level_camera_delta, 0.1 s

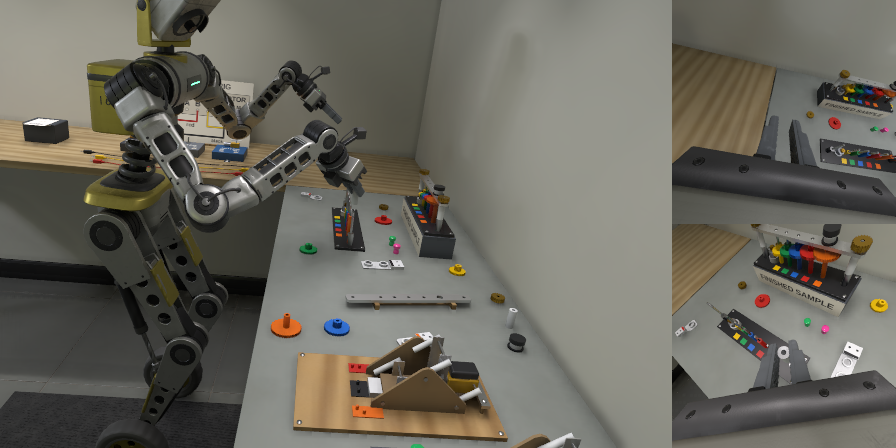R 90 377 1182, 48 71 51, 73 0 -68, 15. L 34 282 1625, 79 62 0, 1 0 -100, 17. Base. Camera 535, 4 37 93, 99 -10 0

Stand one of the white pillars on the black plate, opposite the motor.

R500504500500500500485 L500500500
